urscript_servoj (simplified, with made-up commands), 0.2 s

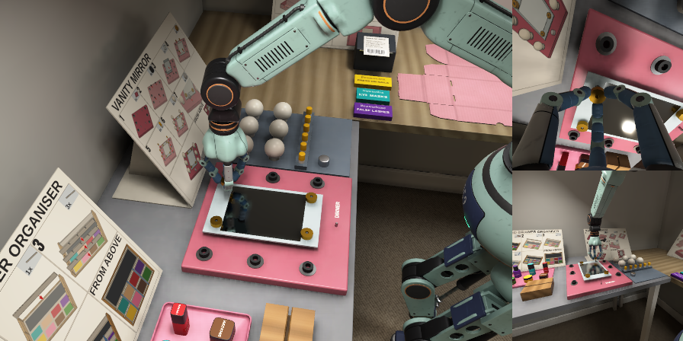R joints -6 49 72 -1 51 -163, 598 59 75, 0 -1 -100, -98 19 0, 20, tips 0 -20 147, 17 9 147, -13 7 146. Torso joints 277. Base. Camera 407 822 841, 12 -72 -68, -99 -17 1
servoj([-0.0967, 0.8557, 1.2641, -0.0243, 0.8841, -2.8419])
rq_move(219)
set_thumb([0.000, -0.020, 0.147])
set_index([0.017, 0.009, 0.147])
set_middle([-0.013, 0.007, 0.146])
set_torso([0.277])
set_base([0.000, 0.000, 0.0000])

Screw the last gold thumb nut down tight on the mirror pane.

servoj([-0.0936, 0.8628, 1.2592, -0.0236, 0.8818, -2.8439])
rq_move(247)
set_thumb([0.000, -0.013, 0.144])
set_index([0.009, 0.004, 0.143])
set_middle([-0.007, 0.004, 0.143])
